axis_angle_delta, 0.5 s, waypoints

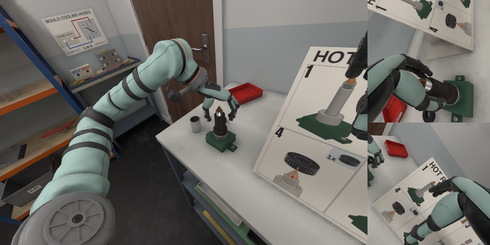R 405 18 283, 0 0 -100, 100 0 0, 81, tips 13 -10 103, 18 89 104, 3 90 105. L 500 217 109, 0 0 -100, -57 82 0, 48, tips 13 -9 104, 18 -70 105, 3 -70 105. Base. Head 41 27. Camera 225 61 375, 50 58 -64, 62 -76 -20

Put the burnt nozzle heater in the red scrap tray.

right position: 0.0 0.0 0.0; rotation: -1.00 -0.01 0.02 0.1
left position: 0.1 0.0 0.0; rotation: -0.09 0.11 0.99 1.2; gripper: 2.1; thumb: 0.0 -1.4 0.0; index: 0.0 1.5 0.0; middle: 0.0 1.5 0.0
base: 0.0 0.0 0.0
